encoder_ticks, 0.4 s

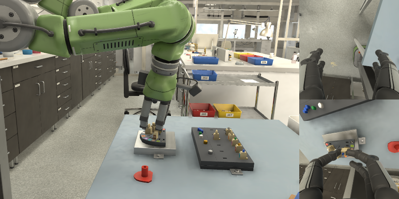R joints -5 -33 60 70 153 128 -110, 379 -90 73, -11 30 -95, -31 -92 -26, 10, tips 18 -25 146, 18 1 140, -18 8 146, -18 -99 132. L joints 20 -20 71 58 55 -141 125, 453 332 157, 0 0 -100, 0 -100 0, 126, tips 18 74 147, 18 -74 147, -18 -74 147, -18 74 147. Torso joints 841. Base. Camera 307 -755 298, 9 97 -24, 100 -9 2
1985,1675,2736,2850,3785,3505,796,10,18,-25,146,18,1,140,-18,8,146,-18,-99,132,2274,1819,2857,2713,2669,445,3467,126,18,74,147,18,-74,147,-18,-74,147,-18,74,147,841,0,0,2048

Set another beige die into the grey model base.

1982,1683,2714,2850,3802,3479,825,0,18,-19,144,18,-5,137,-18,8,146,-18,-99,132,2274,1819,2857,2713,2669,445,3467,126,18,74,147,18,-74,147,-18,-74,147,-18,74,147,841,0,0,2048
